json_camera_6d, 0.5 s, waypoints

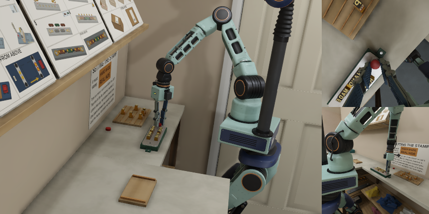R -7 71 2100, -10 93 34, 74 -16 65, 25. Base. Camera 1665, 10 -93 -35
{"arm": {"position": [-0.007, 0.071, 2.100], "rotation": [-0.662, -0.317, 0.679, 0.743, -0.163, 0.649], "gripper": 0.025}, "base": [0.000, 0.000, 0.000]}

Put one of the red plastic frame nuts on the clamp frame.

{"arm": {"position": [-0.008, 0.073, 2.101], "rotation": [0.409, -0.278, 0.869, 0.908, 0.220, -0.357], "gripper": 0.000}, "base": [0.000, 0.000, 0.000]}
